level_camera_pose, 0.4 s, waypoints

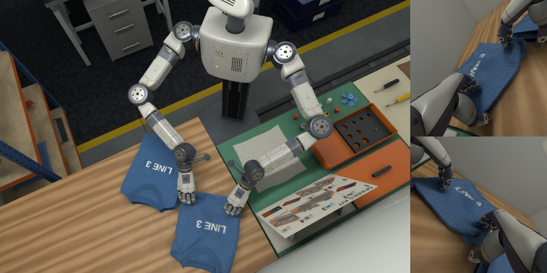R -119 1361 340, 1 98 -19, 6 -19 -98, 61, tips 15 8 124, 21 84 126, 4 84 126, -13 84 122, -28 86 109. L 69 1367 295, -7 99 -10, 58 12 80, 60, tips 15 -10 125, 21 -84 125, 4 -85 125, -12 -84 122, -27 -86 110. Base. Camera 2201, -4 91 42, 100 4 0
R470840335501598481506481402061t500500500i500500500m500500500r500500500l500500500 L517842324493599490558512580060t500500500i500500500m500500500r500500500l500500500 B500500500

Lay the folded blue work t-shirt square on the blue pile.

R469834335502598481514480403061t500501500l500501500 L517836323490599489564515576060m500499500r500501500
